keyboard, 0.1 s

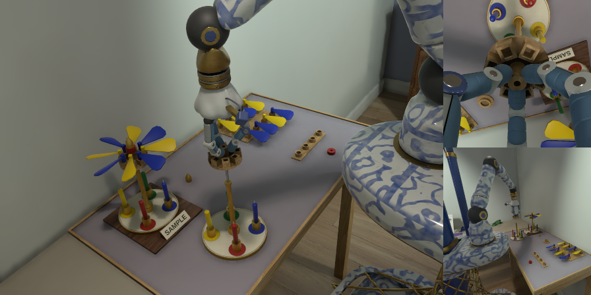R -46 496 681, 1 100 1, -100 1 1, 12, tips 0 -14 145, 12 7 145, -12 7 145. Base. Camera 761, -6 59 81, 99 10 0

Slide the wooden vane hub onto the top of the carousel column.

> f3 x12
